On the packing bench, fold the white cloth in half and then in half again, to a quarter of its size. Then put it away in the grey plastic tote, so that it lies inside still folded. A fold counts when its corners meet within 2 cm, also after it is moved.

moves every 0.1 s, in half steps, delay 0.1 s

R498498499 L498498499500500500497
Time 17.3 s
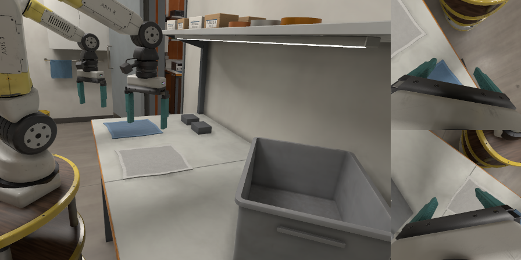C519 R462565445500600500407500536110e392468399 L384575534500600500407500536110e322472481

R499502502500502500500 L502500494500502500500
R502506509500504500490 L509504484500506500490
R507514521500510500500 L523512469500512500500
R510524536500518500490 L540518455500518500490
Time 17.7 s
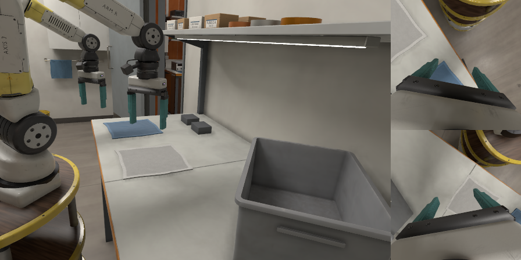C519 R463567448500600500408500539100e394467402 L387576530500600500408500540100e324472481

R517534551500524500500 L552524442500522500500
R522540560501528498489 L559528434500526500490
R522542567501530498500 L564528429501530498500
R522544569500532500489 L565528427501530498490
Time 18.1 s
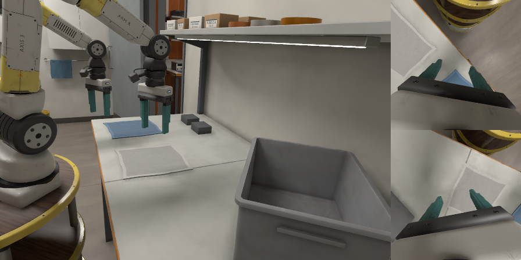C519 R468576461500600499418500557079e402467417 L400582516500600500418500558080e331474480

R524546569502532501500 L565528427500530500500
R524544569502532499490 L563530427500528500490
R524544567501532498500 L564530429499528498500
R522544569501532498483 L565528427499530498489
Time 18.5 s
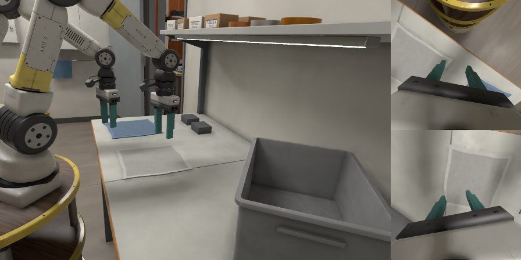C519 R474586476500600499435500576058e411471435 L415589500500600500433500574060e341477480

R522546567502536499500 L562530428500530500500
R522548562502542499500 L562530428500532500491
R517552555501536498500 L559536432501532498500
R514556546501518498500 L553542438501530498500
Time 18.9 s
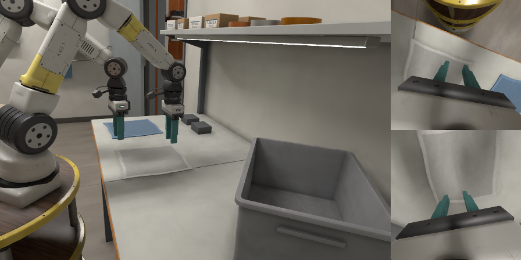C519 R479598490500600499459500591041e418478452 L429597485500600500453500588040e354482478

R511556532 L540552453500520500500
R507554521 L528560467
R501544511 L514552481499502498500
R499528502 L502536492
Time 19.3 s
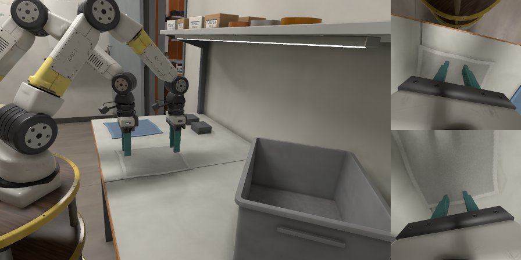C519 R481610496500600500461500592041e423485460 L436609477499600500461500592040e365489477

R498512499 L499518498
R496502499 L498506499
R496498499500500500500
hold
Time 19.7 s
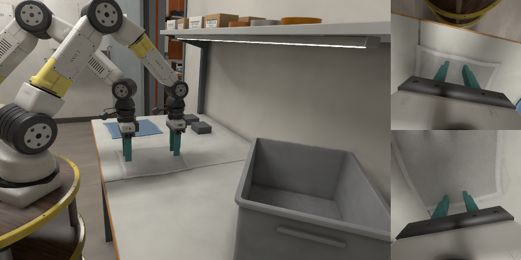C519 R481612496500600500461500592041e424485461 L436612477500600500462500592040e366490478

hold
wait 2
R497496497 L495498496
hold
hold
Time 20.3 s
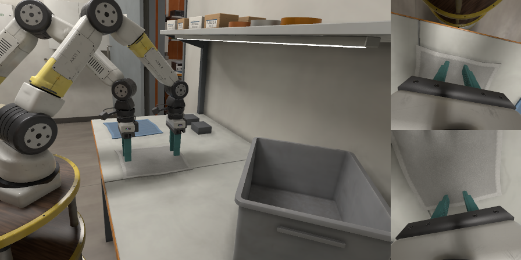C519 R481611496500600500461500592041e424485461 L436611477500600500462500592040e365490477

R496498499 L498498499
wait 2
R498504499 L498502499
R498508499 L498508499
R496510499 L498510501
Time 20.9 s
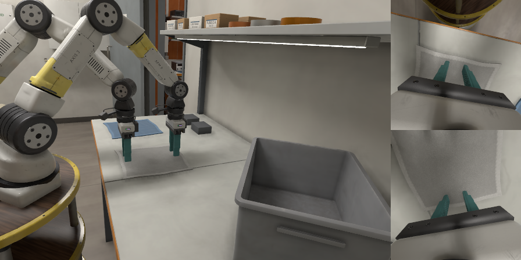C519 R481612496500600500461500592041e424486461 L436612477500600500461500592040e366490478

R496510501 L498510501
R498508501 L498508499
R498508499 L498508499502498501500
R496508499 L498510499
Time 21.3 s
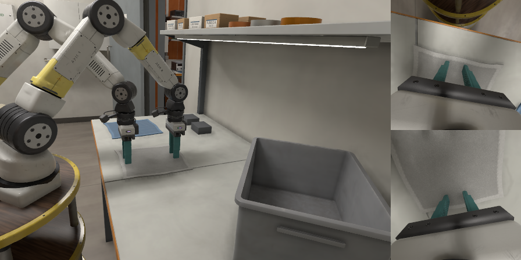C519 R481615496500600500461500592041e425487462 L436615477500600500461500592040e367491478

R496510499 L498510499
R498510499 L498510499
R498508499500502500497 L498510499
R498498499500500500500 L498496499
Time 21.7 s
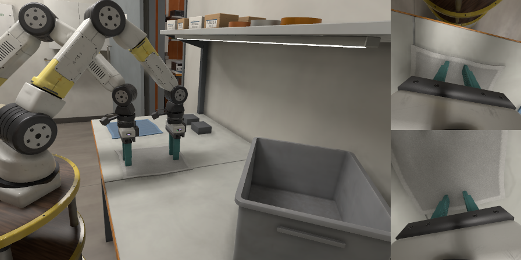C519 R480616496500600500461500592041e426488463 L436617477500600501461499592040e368492478

hold
R498500499500500500509
hold
hold
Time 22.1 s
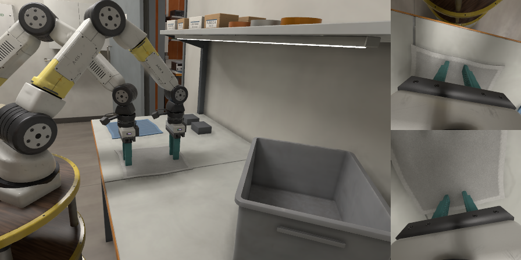C519 R481616496500600500461500592038e426487463 L436616477500600500461499592040e368492478

hold
R497502497502502499460 L497502497498502499460
R497504497 L495506496
R499504498500500500500 L497504497
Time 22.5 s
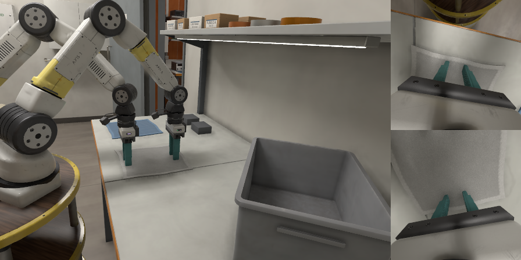C519 R481616496500600501462499592040e425487462 L436616477500600500462500592032e368492478

hold
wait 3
L498504499
hold
R496502499 L497502497501500498500
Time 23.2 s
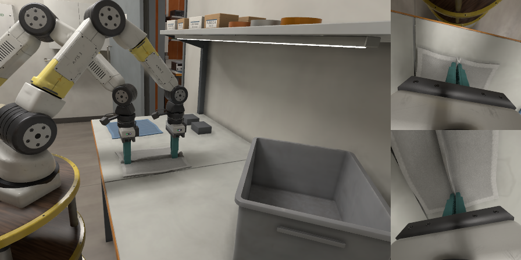C519 R481616496500600500462500592005e426487462 L436616477500600500462500592005e368492478

R497492497 L497492497
R499478496 L497478495
R500452494 L498452493
R501428488 L501428490
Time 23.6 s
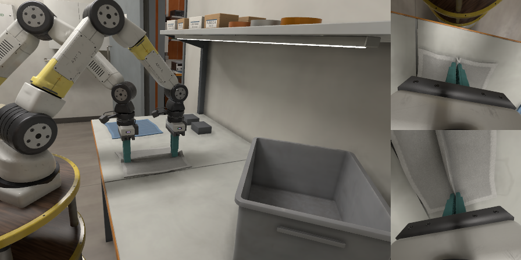C519 R481611495500600500462500592004e424485460 L436611476501600500462500592005e365489477

R506412481 L504412480
R509406476 L508406473
R511412470 L511412470
R511426468 L509426469
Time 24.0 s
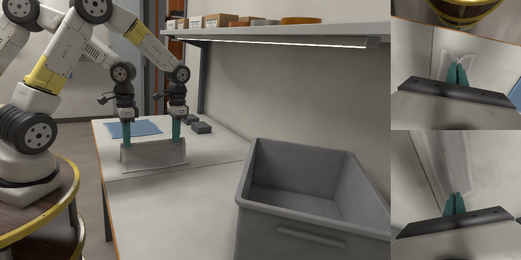C519 R483592490500600501462499592004e418478450 L438592471501600500462500592005e359483473

R509448476 L505450476
R504470485 L503470484
R500486492 L500486494
hold
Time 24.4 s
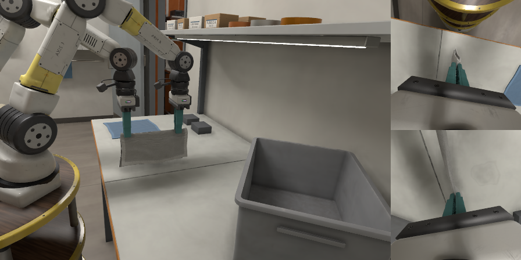C519 R484585487500600500462500592004e417476446 L439584468501600500462500592005e358482471

R498498499
hold
hold
hold
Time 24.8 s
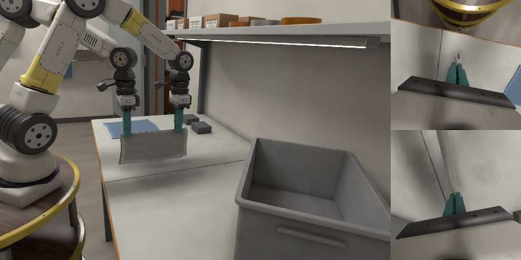C519 R484585487500600500462500592004e417476446 L439584468501600500462500592005e358482471

hold
R493506509 L494506507
R490514520 L489516518499498502500
R483526539 L481528536
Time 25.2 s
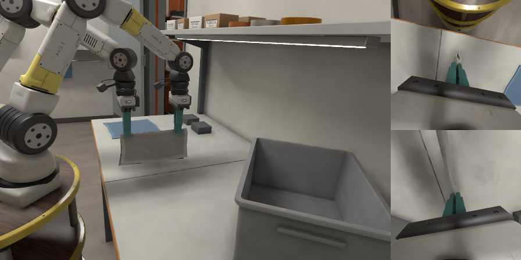C519 R484586489500600500462500592004e417477447 L438586470500600500461500592005e358482472

R476532555 L476534554
R470530568501498498500 L469532566
R467526572 L466528569
R467530570 L466530569
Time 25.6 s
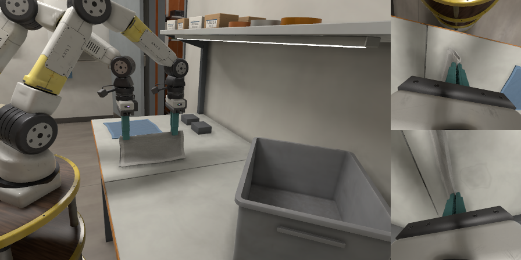C519 R478593503500600500461500592004e417480456 L433594484500600499461501592005e356483478

R471538565 L469538566
R476548555 L474548555
R479554544 L477554543
R482554532 L482556532
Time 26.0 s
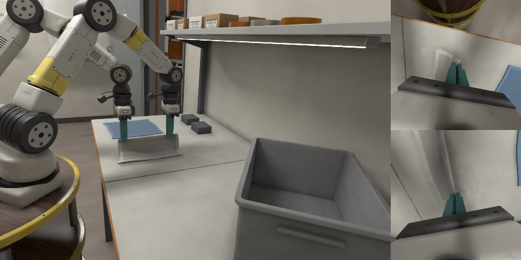C519 R473604516500600500461500592004e418486467 L428604497500600499461501592005e356486485

R487550523 L486552521
R492540512 L490540512
R496528507 L494528507
R497514503 L495516503
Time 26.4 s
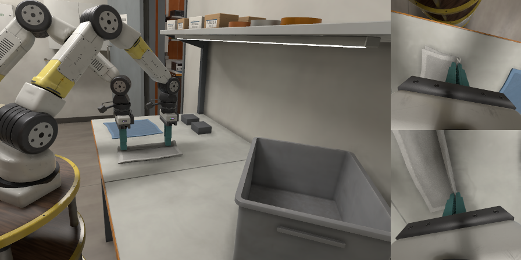C519 R471614520500600500461500592004e420490472 L426613500500600499461500592005e359490488

hold
hold
hold
R497496503498500499526 L495498503502500501525
R494496507 L494496507
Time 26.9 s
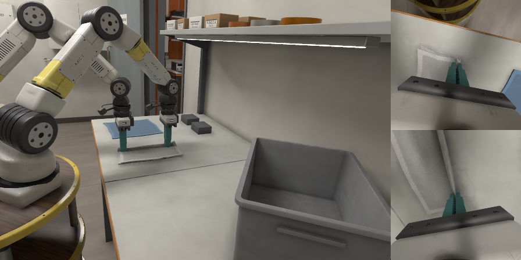C519 R471614520500600500461500592004e420491473 L426614501500600500461500592005e359490488

R493496509 L493496509
R495494509 L493494509
R494486507 L496488507
R493474502 L496478505
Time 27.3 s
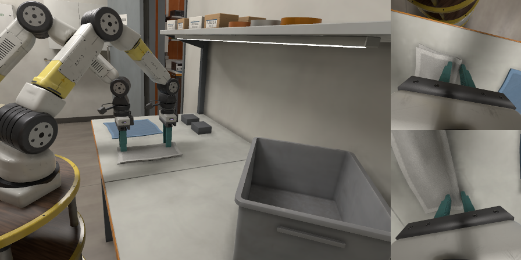C519 R470613522500600499461501592030e419491474 L425613503500600500461500592030e358489489

R488458492500498500500 L493462509
R482452484500490500505 L491448518
R482464482500466500500 L484444541
R483480480500444500509 L478446560
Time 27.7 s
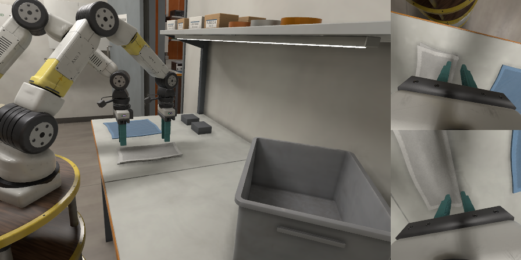C519 R468605520501600500455500589030e416486468 L424604506500600500461499592030e352486489

R481492474499434502500 L475452572
R478494469499432502513 L474458576
R476494466500432500500 L473462578
R475496464500434500504 L473464578
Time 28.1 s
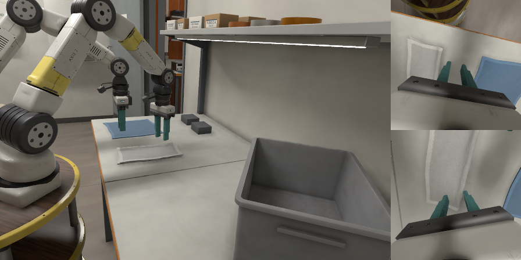C519 R464603514500600500417500556043e417482460 L419594523500600500461500592030e346486494

R477496464500434500500 L471466579
R478498467500434500504 L470470581
R479500471498434499500 L472474583
R482502474498432499504 L472478583
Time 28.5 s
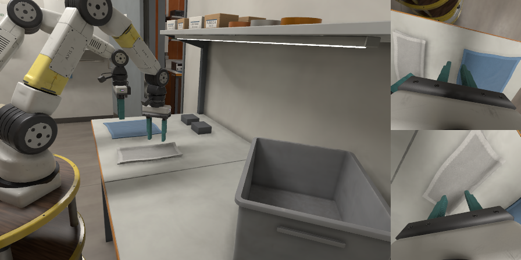C519 R460603508500600500401500515051e417479454 L414588539500600500461500592030e343487498

R483502479500432500500 L470482583
R485506479499438502500 L470482581
R481522472499462502500 L473484571
R478536467500484500500 L477488558
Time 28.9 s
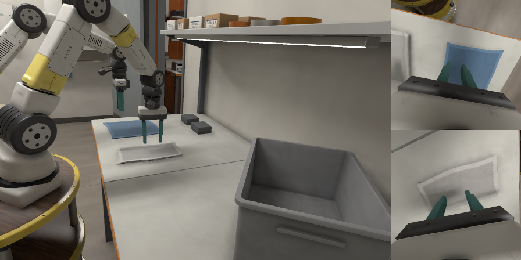C519 R456605503500600499408500462055e419477449 L408583559500600500461500592030e341493507

R484534477 L485492539
R492526491 L490494522
R497514497 L495496509
hold
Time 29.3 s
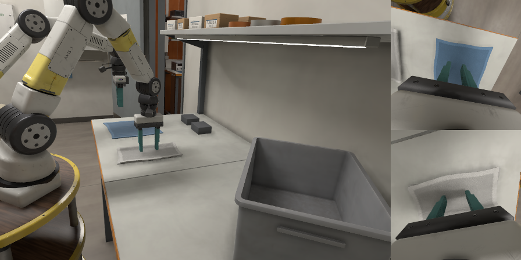C519 R453612499500600499409500458055e420478450 L405582567500600500461500592030e341495509

hold
hold
hold
R494500498
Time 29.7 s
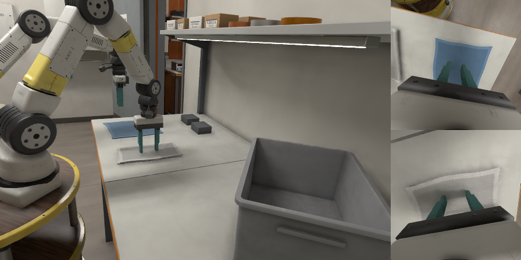C519 R453612499500600499409500458055e420478450 L405582568499600500461499592030e341495509

R490504499502502501500
R488506499 L496498499
R492506498
R496508499
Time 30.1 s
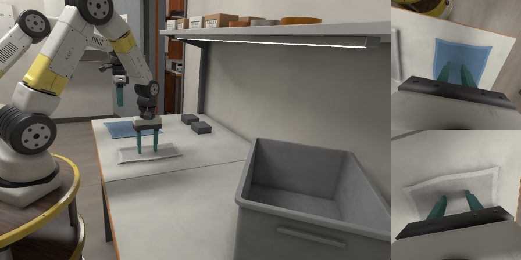C519 R452614498500600500409500459055e420479450 L405582568499600500461499592030e341495509

R498510499
R499508498
R499508498
R498510499
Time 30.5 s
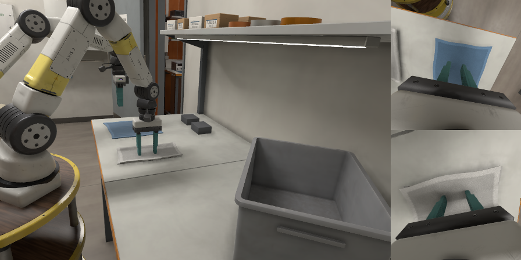C519 R452616498500600500409500459055e421479451 L405582568500600500461499592030e341495509

R498498499
hold
hold
hold
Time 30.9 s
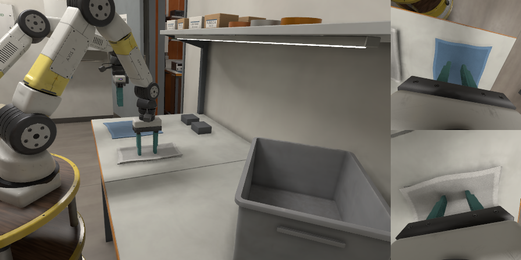C519 R452615499500600500409500459055e420479451 L405582568500600500461499592030e341495509

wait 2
R499502498501500498460
R499504498501502498490
R499506496500502500490
R499508498500500500490
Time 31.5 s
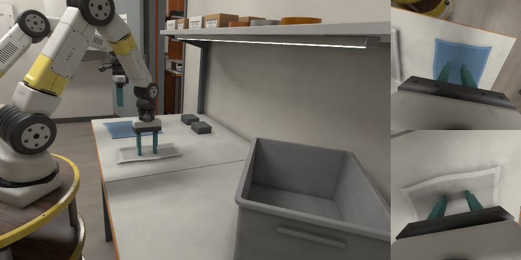C519 R452616498500600500408500460032e420479451 L405582568500600500461499592030e341495509

R496506499500500500490
R497506497500500500490
R497506497500500500490
R497506497500500500490
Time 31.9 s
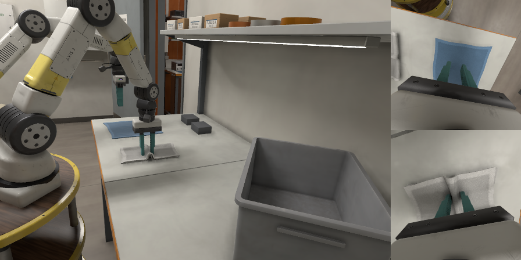C519 R452616498500600501408501460023e420479451 L405582568500600500461499592030e341495509

R496506499500500500490
R497506497500500500490
R497504495498500499490
R493496494498500501493
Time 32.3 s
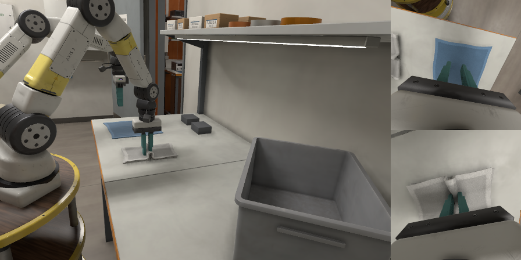C519 R452616499501600500408501460014e420479451 L405582568500600500461499592030e341495510

R489484495499500502493
R482460497499500504490
R472436496498500506495
R460422495496500505500
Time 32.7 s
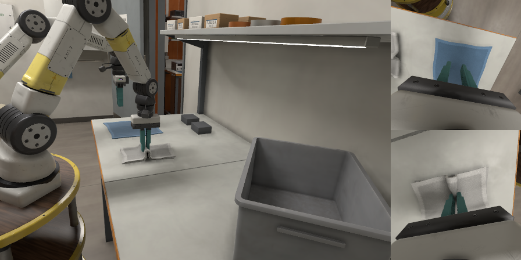C519 R448608498498600499408498460009e417476446 L405582568499600500461499592030e341495509

R449418496496500507500
R437422496496500507500
R427432494495500509493
R417446491494500513500
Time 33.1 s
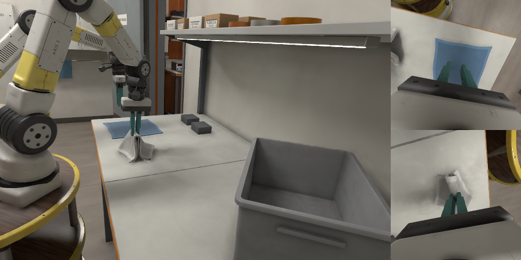C519 R435591497493600497409492460009e408470436 L405582568499600500461499592030e341495509

R409458490494500515500
R403472491494500515500
R400484492494500515495
R400492492494500515495
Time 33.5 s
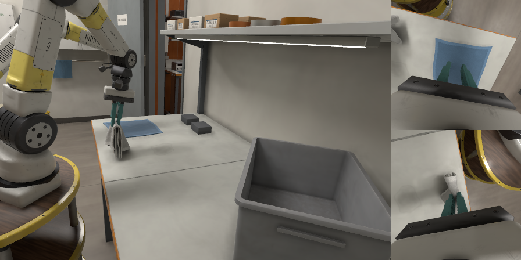C519 R415585496482598492410481461009e403468431 L405582568499600500461499592030e341495509

R401498490494500515495
R411500491494500513500
R423498492497500510500
R443498494498500508500
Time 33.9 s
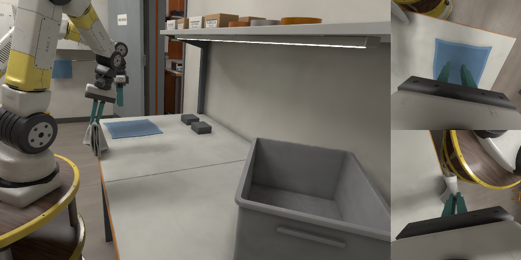C519 R395584494474596489412472462008e400468431 L405582568499600500461499592030e341495509

R466500494498500506500
R484500497
R494498498499500502500
hold
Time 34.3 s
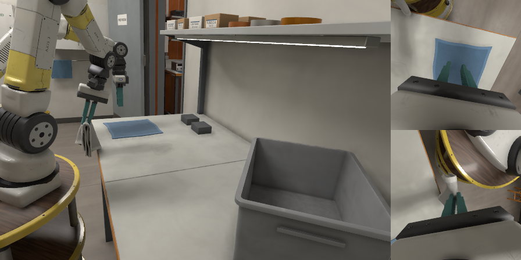C519 R391584494472595488413470462008e400468431 L405582568500600500461499592030e341495509

hold
hold
hold
R500500500
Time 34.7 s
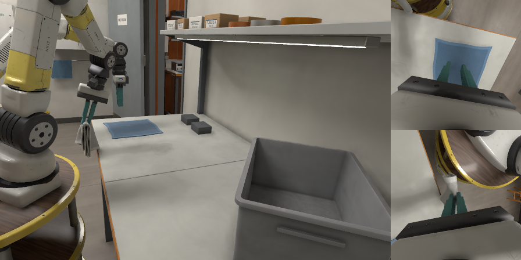C519 R391584494472595488413469462008e400468431 L405582568500600500461499592030e341495509

hold
hold
hold
hold
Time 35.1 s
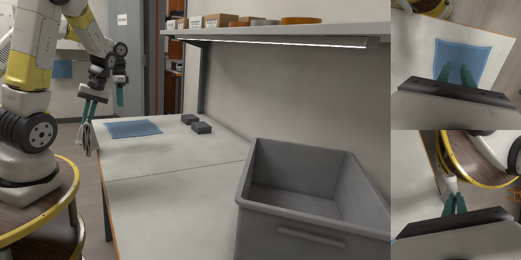C519 R391585494472595488413469462008e400468431 L405582568500600500461499592030e341495509

hold
hold
R497510497499500504500
R497526497498500506500
R495550494495500509500
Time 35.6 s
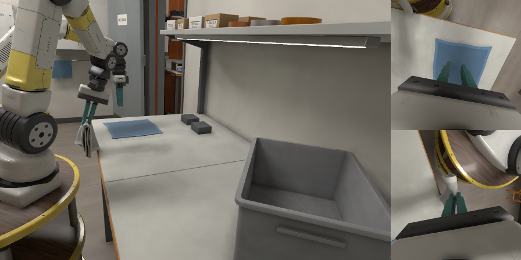C519 R391587494470595487413467462008e401468434 L405582568500600500461499592030e341495509

R491572493494500515500
R493588494493500519500
R502590499493500519500
R528568510
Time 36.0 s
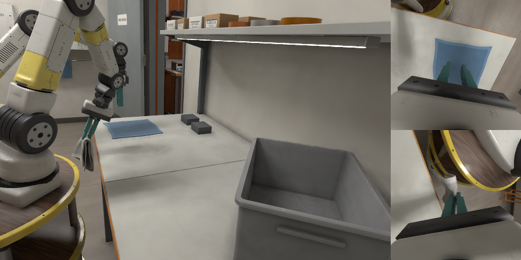C519 R390606493459589482418455464008e411476452 L405582568500600500461499592030e341495509

R556542522499500504500
R570520531499500502500
R575508534
R578502533
